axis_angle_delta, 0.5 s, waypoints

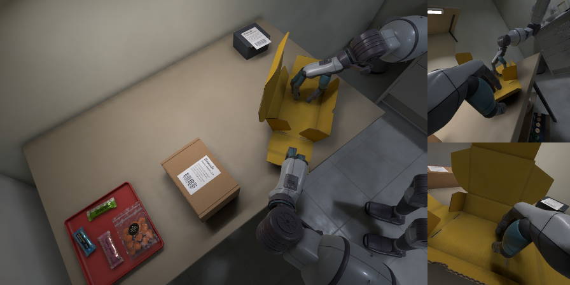R 746 -168 24, 9 35 -93, 100 -3 9, 24, tips 23 37 152, 30 83 154, 6 81 152. L 748 167 67, -1 -50 -87, 0 87 -50, 40, tips 21 -27 153, 30 -88 155, 6 -88 154. Base. Camera 867 478 776, 18 -42 -89, -95 -31 -4

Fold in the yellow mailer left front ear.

right position: -0.1 0.1 -1.2; rotation: 0.34 0.94 0.06 0.7; gripper: 3.0; thumb: -0.2 -0.4 0.1; index: 0.0 0.0 0.0; middle: -0.1 0.3 0.3
left position: 0.0 -3.1 -2.3; rotation: -1.00 0.09 0.01 3.7; gripper: 4.1; thumb: 0.0 0.0 0.0; index: 0.0 0.0 0.0; middle: 0.0 0.0 0.0
base: 0.0 0.0 0.0
